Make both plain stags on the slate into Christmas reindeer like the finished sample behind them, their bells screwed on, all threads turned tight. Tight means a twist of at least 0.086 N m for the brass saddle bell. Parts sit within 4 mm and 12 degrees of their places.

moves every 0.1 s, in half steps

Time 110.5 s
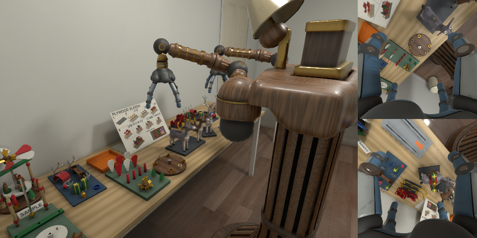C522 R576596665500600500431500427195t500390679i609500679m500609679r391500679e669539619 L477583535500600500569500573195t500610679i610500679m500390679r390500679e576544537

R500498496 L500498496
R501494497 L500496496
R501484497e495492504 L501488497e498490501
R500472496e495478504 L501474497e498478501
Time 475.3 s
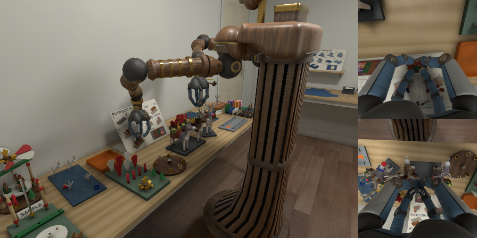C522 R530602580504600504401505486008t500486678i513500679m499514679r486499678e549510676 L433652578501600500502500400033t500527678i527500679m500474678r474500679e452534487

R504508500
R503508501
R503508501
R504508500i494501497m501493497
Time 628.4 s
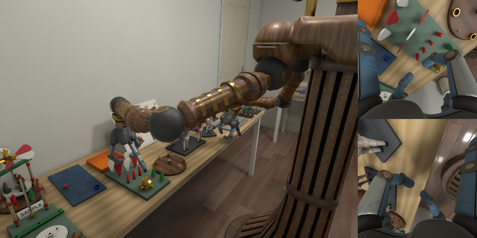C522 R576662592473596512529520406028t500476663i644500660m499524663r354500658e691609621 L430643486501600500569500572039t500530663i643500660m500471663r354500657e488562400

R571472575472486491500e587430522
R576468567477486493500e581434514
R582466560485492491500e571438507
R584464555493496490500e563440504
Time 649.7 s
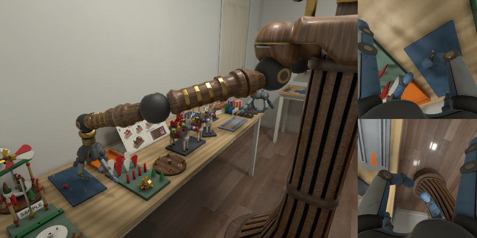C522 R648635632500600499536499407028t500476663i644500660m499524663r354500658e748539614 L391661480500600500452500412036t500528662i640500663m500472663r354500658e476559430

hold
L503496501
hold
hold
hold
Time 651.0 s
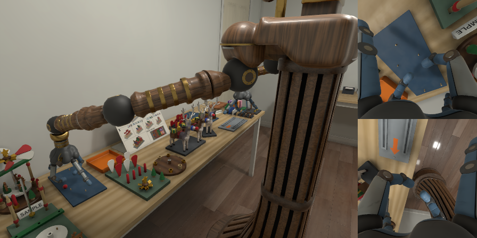C522 R613635630500600499537499407028t500476663i644500660m499524663r354500658e717540613 L358662477500600500453500412036t500528662i640500663m500472663r354500658e447559427

B523521501
B512511500
hold
hold
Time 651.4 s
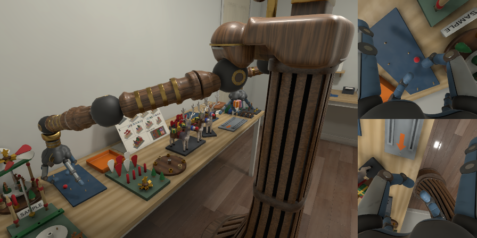C522 R608635630500600499537499407028t500476663i644500660m499524663r354500658e708539612 L352661476500600500453500412036t500528662i640500663m500472663r354500658e438558424

hold
hold
hold
hold
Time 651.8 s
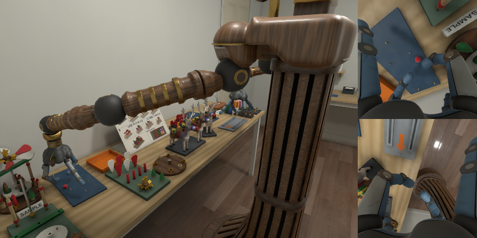C522 R608635630500600499537499407028t500476663i644500660m499524663r354500658e708540613 L353661476500600500453500412036t500528662i640500663m500472663r354500658e439559426

hold
hold
hold
hold
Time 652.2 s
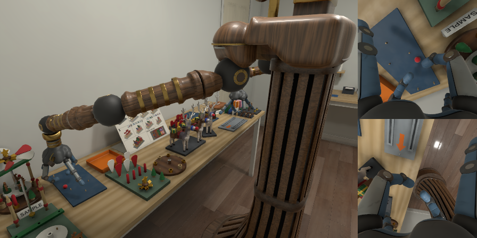C522 R608635630500600499537499407028t500476663i644500660m499524663r354500658e708540612 L352661476500600500453500412036t500528662i640500663m500472663r354500658e438558425

Lt500499500m500501500
Lt500498499i505500496m500503498r501500501
Lt500498500i506500495m500502500r499500500
Lt500499500m500501500
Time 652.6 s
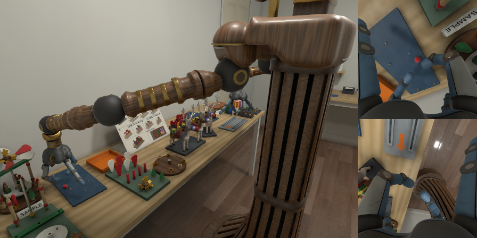C522 R608635630500600499537499407028t500476663i644500660m499524663r354500658e708540613 L352661476500600500453500412032t500526662i644500660m500474662r354500657e438559426

Lt500498499i502500498m500503499r503500502
Lt500501500i501500498m500500501r501500500
Lt500499500i500499500m500503499r500500499
Lt500499501i502500498m500501501r495500496
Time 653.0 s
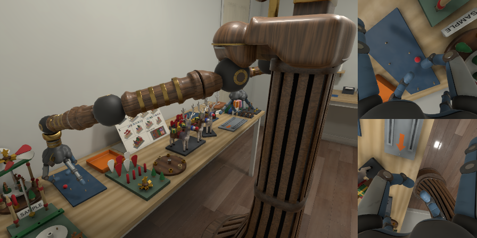C522 R608635630500600499537499407028t500476663i644500660m499524663r354500658e708540613 L352661476500600500453500412030t500526662i645500658m500476662r360500663e438559426

Lt500499500i501500500m500502499
Lt500497499i495500504m500504498r497500498
L502510499t500499500i500501500m500501500r497500497
L501530502t500498499i498500502m500503499r499500499
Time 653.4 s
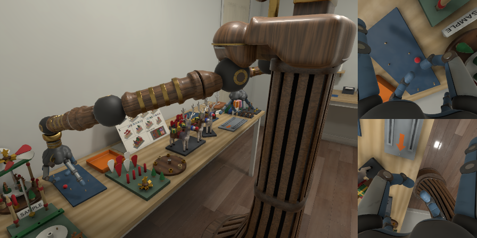C522 R608635630500600499537499407028t500476663i644500660m499524663r354500658e708540613 L352663476500600500453500412026t500524662i644500659m500478661r356500660e438559426

L501548502t500501501i503500498m500497502r497500497
L501558502
L502554499t500501501r499500499
L504540498
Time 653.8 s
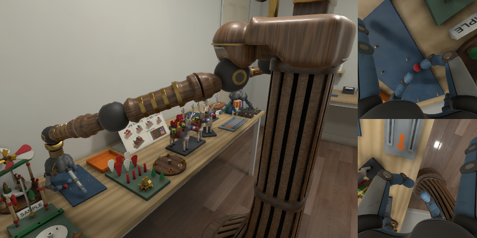C522 R608635630500600499537499407028t500476663i644500660m499524663r354500658e708540613 L352675476501600500453500412029t500524662i645500659m500476663r354500657e439567432

L502522499
L502508499i502500498
L501500497
hold
hold
L502498499
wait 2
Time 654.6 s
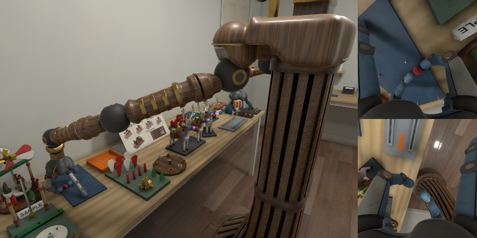C522 R608635630500600499537499407028t500476663i644500660m499524663r354500658e708540613 L352677477500600500453500412029t500524663i644500659m500476663r354500658e440569434

Lt500495500i502500498m500505500
hold
Lt500495500m500505500
Lt500495500m500505500
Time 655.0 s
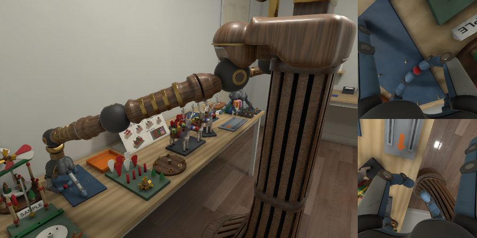C522 R608635630500600499537499407028t500476663i644500660m499524663r354500658e708540613 L352677477500600500453500412019t500519663i643500660m500480663r354500658e440569434

Lt500495500m500505500
Lt500498500m500502500
Lt500499498i502500498m500503497r502500502
Li498500502m500505496r507500506
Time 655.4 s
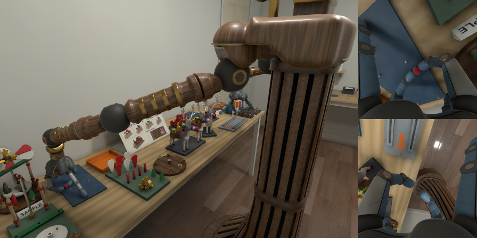C522 R608635630500600499537499407028t500476663i644500660m499524663r354500658e708540613 L352677477500600500453500412016t500517663i643500660m500482664r354500658e440569434

L502486499t500497498i496500504m500506496r508500506
L502462499i495500504r508500506e496474486
L505434498500502500500i495500503m500504498r508500506e493454470
L513412499500504500500i495500503r508500505
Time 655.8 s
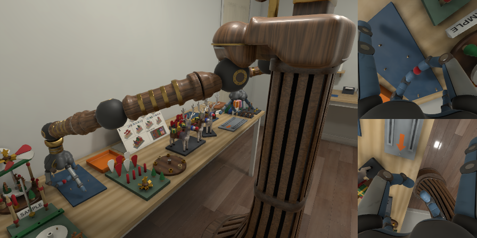C522 R608635630500600499537499407028t500476663i644500660m499524663r354500658e708540613 L353667476499600499452499412015t500517663i636500665m500483663r365500666e439563429

L532408503502508499500i494500504r508500505
L559418509502516499500i492500505r507500504
L582442511502524499500e510456430
L600468512501528497500
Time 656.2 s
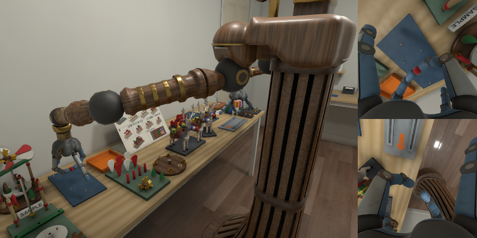C522 R608635630500600499537499407028t500476663i644500660m499524663r354500658e708540612 L366652478498600500440499420015t500517663i628500670m500482663r373500671e441552412

L607486513501530497500
L610494514501532497500
L610494514501532497500i498500501e515486460
L610492514500532496500
